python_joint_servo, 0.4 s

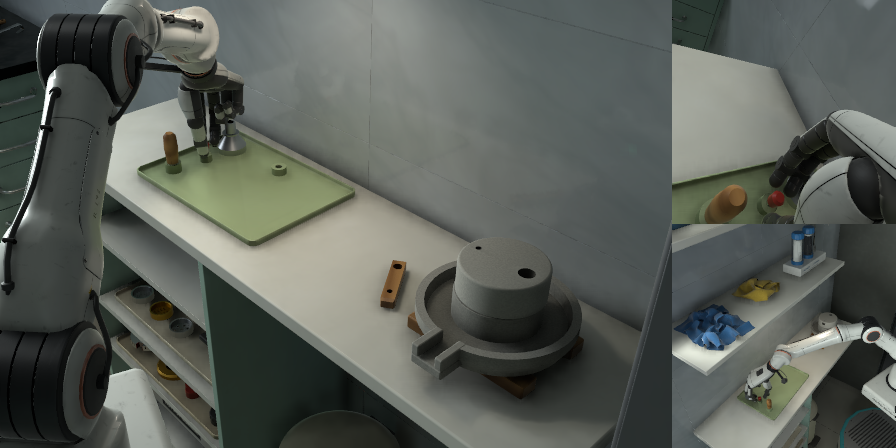R joints -60 43 67 -8 39 -14, 433 708 45, 0 -1 -100, 46 89 -1, 29, tips 21 41 176, 34 91 178, 9 92 178, -14 57 94, -31 55 85. Torso joints 452. Camera 92 -652 728, 35 77 -53, 91 -42 0
arm.servo_j([-1.055, 0.746, 1.178, -0.140, 0.673, -0.241])
arm.gripper.move(0.029)
arm.move_thumb(0.021, 0.041, 0.176)
arm.move_index(0.034, 0.091, 0.178)
arm.move_middle(0.009, 0.092, 0.178)
arm.move_ring(-0.014, 0.057, 0.094)
arm.move_little(-0.031, 0.055, 0.085)
torso.move(0.452)

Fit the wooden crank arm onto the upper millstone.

arm.servo_j([-1.053, 0.745, 1.187, -0.134, 0.660, -0.239])
arm.move_middle(0.009, 0.091, 0.177)
arm.move_ring(-0.014, 0.058, 0.094)
arm.move_little(-0.030, 0.055, 0.085)
